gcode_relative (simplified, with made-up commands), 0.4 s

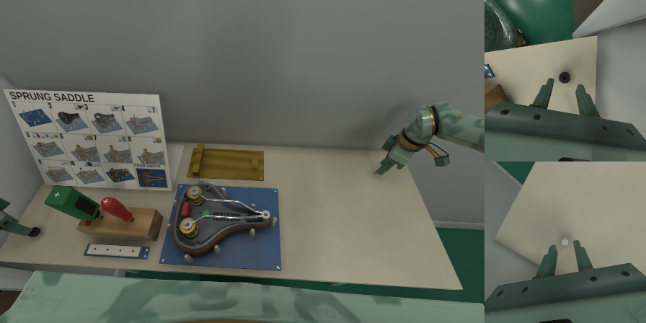R 518 -429 37, 0 2 -100, -82 58 1, 33. L 252 612 52, 1 0 -100, 35 94 0, 44. Base. Camera 123 4 615, 56 4 -83, 6 -100 0

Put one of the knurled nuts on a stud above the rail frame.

T2 G91 G1 X0.5 Y0.0 Z-11.4 A0.1 B-0.2 C0.9 S43.6
